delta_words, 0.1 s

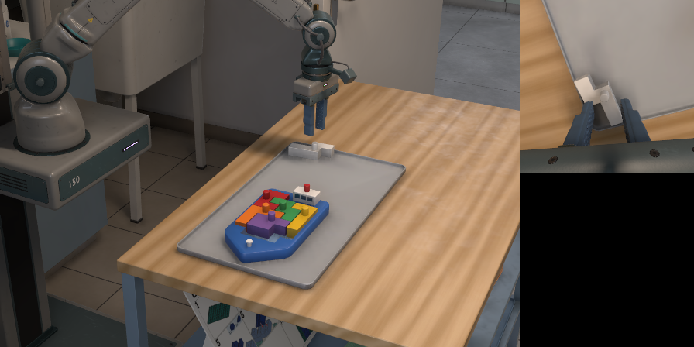R 123 803 1760, 0 100 0, -62 0 -78, 32. Base. Camera 885, 0 46 89, 100 0 0

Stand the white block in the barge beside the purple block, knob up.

R right 2 down 1 away 4 ccw 2 B500500500
